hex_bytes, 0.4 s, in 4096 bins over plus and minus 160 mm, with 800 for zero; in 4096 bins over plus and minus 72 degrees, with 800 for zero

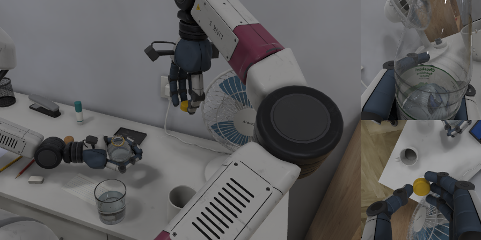R 38 324 577, 0 100 -1, -34 1 94, 26, tips 0 -21 145, 23 15 145, 0 23 147, -23 15 145. L -90 546 664, 99 2 12, 9 55 -83, 0, tips 0 16 141, 23 4 143, 0 2 145, -23 4 144. Camera 660, 3 54 84, 100 -6 0

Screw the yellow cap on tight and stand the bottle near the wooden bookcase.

917A909307F5805817E7F80080080080080080080080080080080080085285D98478183A65AFFF800800800800800800800800800800800800
